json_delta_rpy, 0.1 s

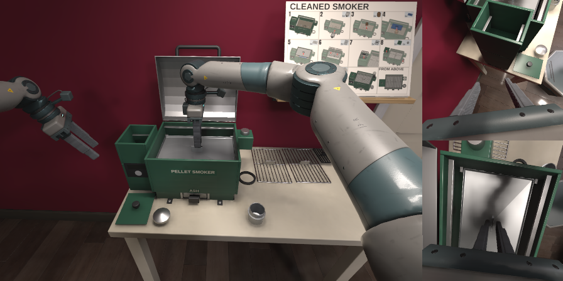R 735 -166 183, 0 0 -100, -94 34 0, 19. L 813 206 180, 7 -42 -91, -99 -17 0, 70. Base. Head -18 34. Camera 142 -26 607, 79 -26 -56, -31 -95 0

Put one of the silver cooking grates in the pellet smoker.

{"right": {"position": {"x": -10.5, "y": -18.4, "z": 9.1}}}
